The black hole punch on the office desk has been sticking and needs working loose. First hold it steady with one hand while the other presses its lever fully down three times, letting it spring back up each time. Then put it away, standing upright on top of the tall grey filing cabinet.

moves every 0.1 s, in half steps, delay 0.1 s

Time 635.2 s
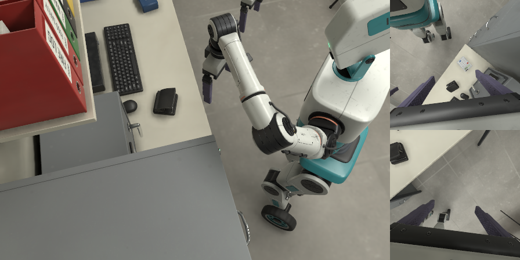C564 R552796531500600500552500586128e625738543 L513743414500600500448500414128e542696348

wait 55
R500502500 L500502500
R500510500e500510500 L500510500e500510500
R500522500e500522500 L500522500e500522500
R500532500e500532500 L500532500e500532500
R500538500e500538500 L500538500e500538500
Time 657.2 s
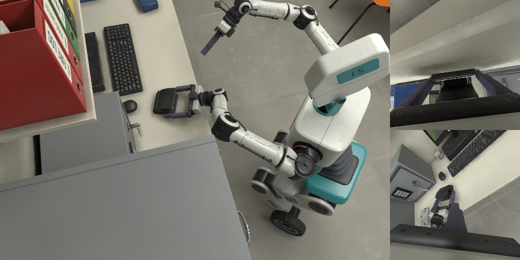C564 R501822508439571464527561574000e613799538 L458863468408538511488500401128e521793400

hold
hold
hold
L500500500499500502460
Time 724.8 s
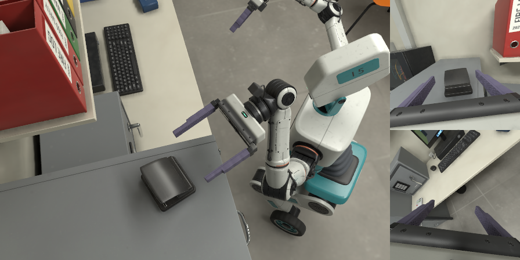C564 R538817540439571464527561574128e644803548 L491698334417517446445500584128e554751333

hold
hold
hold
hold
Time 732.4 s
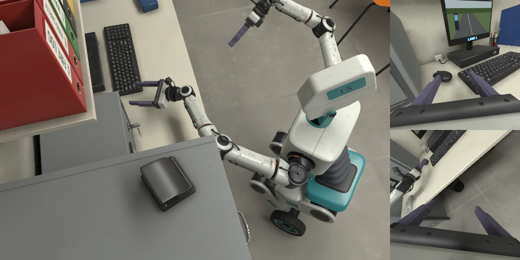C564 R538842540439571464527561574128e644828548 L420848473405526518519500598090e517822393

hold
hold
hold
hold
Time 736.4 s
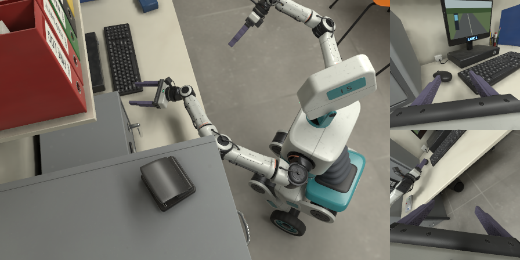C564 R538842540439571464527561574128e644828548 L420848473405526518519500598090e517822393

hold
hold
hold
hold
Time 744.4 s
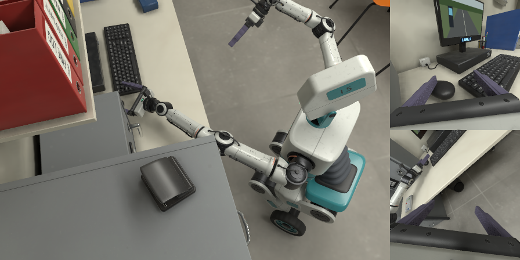C564 R538842540439571464527561574128e644828548 L399854475413523543542492590116e520835403

hold
hold
hold
hold
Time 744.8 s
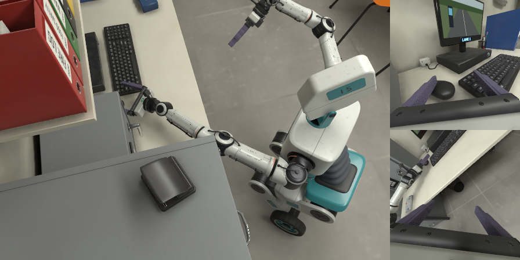C564 R538842540439571464527561574128e644828548 L399854475413523543542492590116e520835403

hold
hold
hold
hold
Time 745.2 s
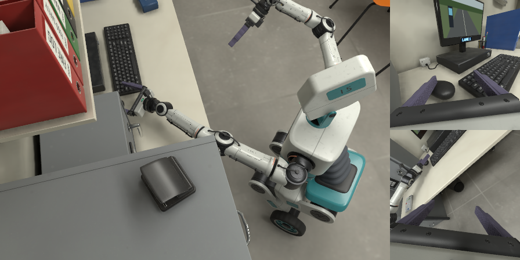C564 R538842540439571464527561574128e644828548 L399854475413523543542492590116e520835403

hold
hold
hold
hold
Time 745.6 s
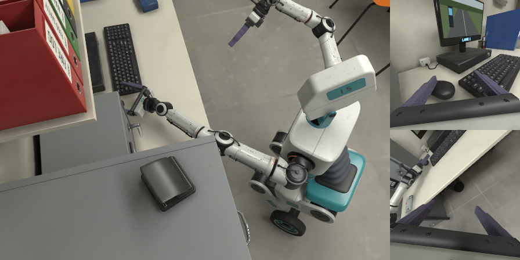C564 R538842540439571464527561574128e644828548 L399854475413523543542492590116e520835403

L504506502
L509506504
L514508507
L519508507
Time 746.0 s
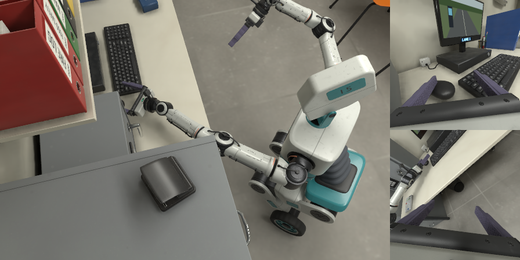C564 R538842540439571464527561574128e644828548 L400854476413523543542492590116e519834402

L524508509
L524508509
L526508510
L526508510
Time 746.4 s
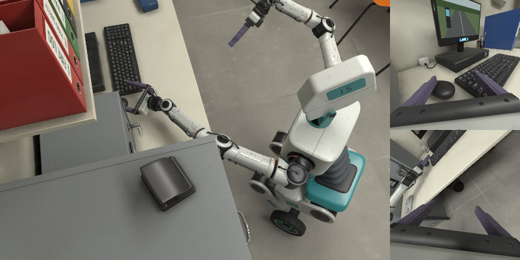C564 R538842540439571464527561574128e644828548 L404854477412523543542493590116e517830397

L525508512
L522506510
L518506509
L514506507
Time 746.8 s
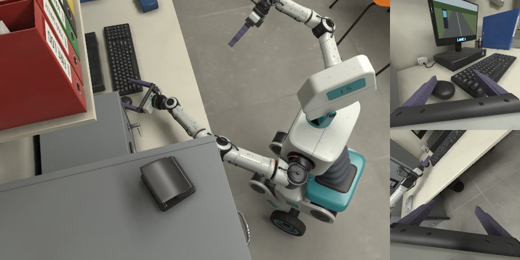C564 R538842540439571464527561574128e644828548 L409854479412523543542493590116e516828394

hold
hold
hold
hold
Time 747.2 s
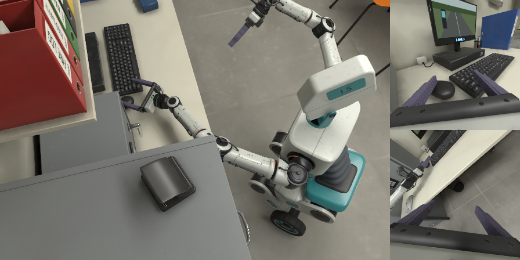C564 R538842540439571464527561574128e644828548 L411854480413523543542493590116e516827393

hold
hold
hold
hold
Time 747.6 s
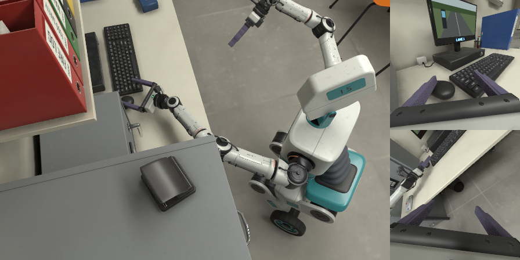C564 R538842540439571464527561574128e644828548 L411854480413523543542492590116e516827393

hold
hold
hold
hold
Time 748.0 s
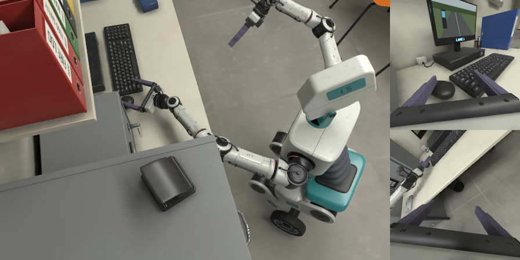C564 R538842540439571464527561574128e644828548 L411854480413523543542492590116e516827393

hold
hold
hold
hold
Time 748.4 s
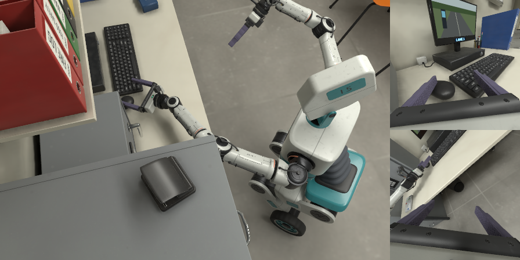C564 R538842540439571464527561574128e644828548 L411854480413523543542492590116e516827393

hold
hold
L507482499
L518458500
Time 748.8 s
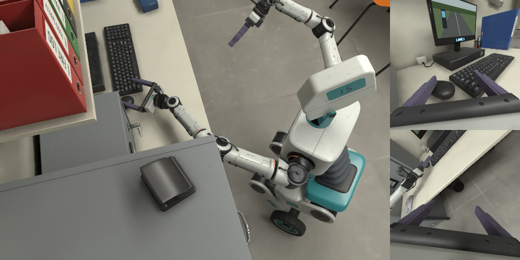C564 R538842540439571464527561574128e644828548 L411854480413523543542492590116e516827393

L541438497497492496500
L564440500495482497512
L582442499493478497500
R500500500 L590446501491476496500e525440518
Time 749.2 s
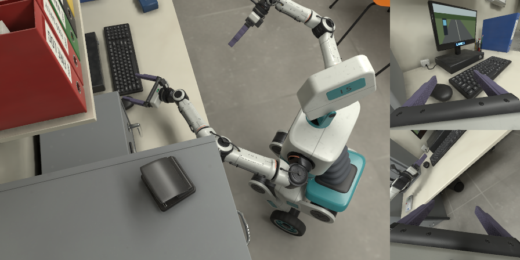C564 R538842540439571464527561574128e644828548 L419843480411525537536493593116e517818390

L592448502491476496500e531442528
L590452503493476497500
L575460500495480497500
L557468501495484497500
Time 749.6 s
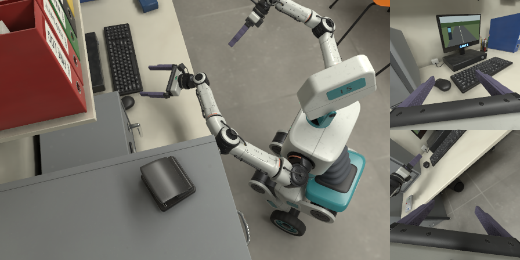C564 R538842540439571464527561574128e644828548 L438832480406529520520498598128e523806394

L531484499496490498500
hold
L500500500
hold
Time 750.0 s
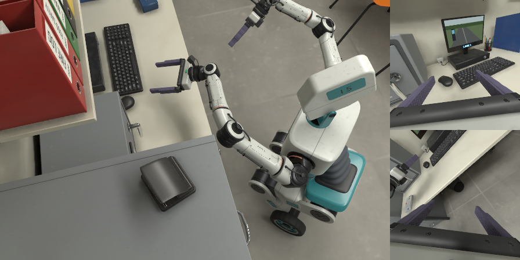C564 R538842540439571464527561574128e644828548 L446827480406531512513500599128e526803398

hold
hold
hold
hold
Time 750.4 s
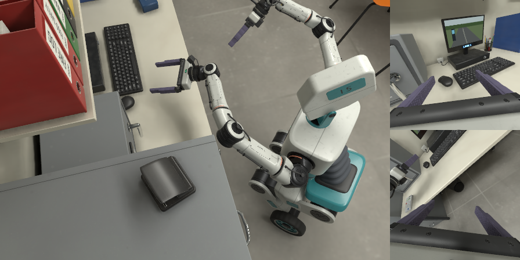C564 R538842540439571464527561574128e644828548 L446827480406531512513500599128e526803398

hold
hold
hold
hold
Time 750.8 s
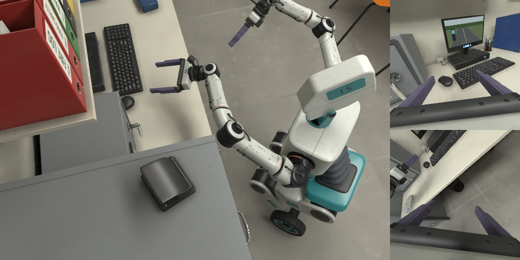C564 R538842540439571464527561574128e644828548 L446827480406531512513500599128e526803398

hold
hold
hold
hold
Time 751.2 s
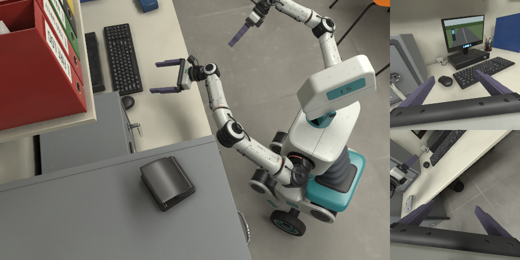C564 R538842540439571464527561574128e644828548 L446827480406531512513500599128e526803398

hold
hold
hold
hold
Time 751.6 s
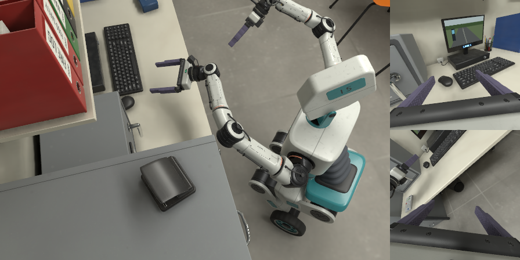C564 R538842540439571464527561574128e644828548 L446827480406531512513500599128e526803398

hold
hold
hold
hold
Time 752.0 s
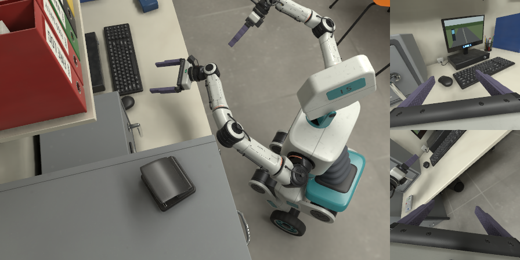C564 R538842540439571464527561574128e644828548 L446827480406531512513500599128e526803398

hold
hold
hold
hold
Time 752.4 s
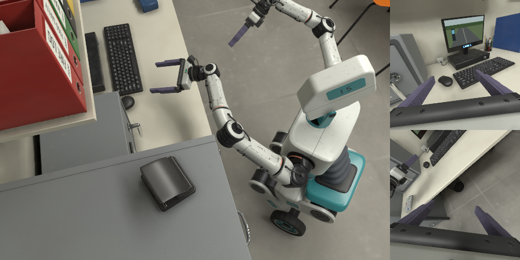C564 R538842540439571464527561574128e644828548 L446827480406531512513500599128e526803398

hold
hold
hold
hold
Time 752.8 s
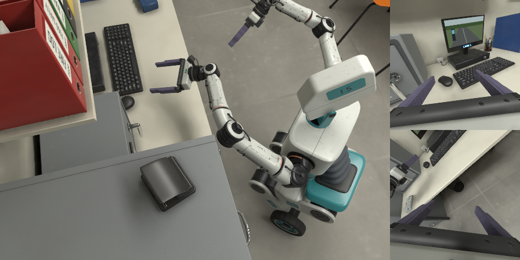C564 R538842540439571464527561574128e644828548 L446827480406531512513500599128e526803398

done
